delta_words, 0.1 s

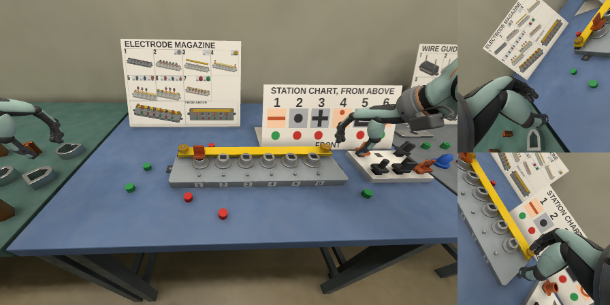R 287 228 300, 0 100 0, -34 0 94, 38, tips 13 15 104, 18 65 105, 4 66 105. L -359 205 253, 0 100 0, -16 0 -99, 35, tips 13 -15 105, 17 -63 106, 4 -63 105. Base. Head -3 18. Camera 342, 1 65 76, 100 -2 0

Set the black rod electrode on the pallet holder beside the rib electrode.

R right 63 down 9 away 2 cw 9 close 9t501505499i500498499m500499499 L right 0 tipaway 0t500501500m500499500 B500500500
